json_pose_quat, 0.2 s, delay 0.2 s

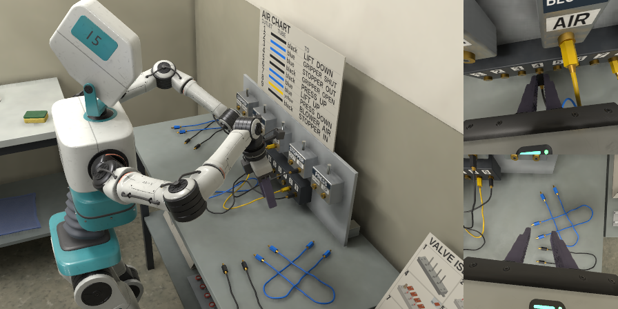R 479 -350 1079, 28 -4 -96, -14 -99 0, 45. L 651 40 927, 52 0 -85, -1 -100 -1, 14. Base. Camera -124 -1472 2010, 34 78 -52, 92 -39 1
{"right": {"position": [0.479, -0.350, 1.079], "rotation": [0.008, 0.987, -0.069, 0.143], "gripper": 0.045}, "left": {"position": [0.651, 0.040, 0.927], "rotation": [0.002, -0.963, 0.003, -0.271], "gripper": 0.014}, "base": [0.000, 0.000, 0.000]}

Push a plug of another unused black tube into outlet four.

{"right": {"position": [0.480, -0.350, 1.078], "rotation": [0.008, 0.987, -0.069, 0.142]}, "left": {"position": [0.664, 0.041, 0.926], "rotation": [0.000, -0.961, 0.007, -0.275], "gripper": 0.000}}
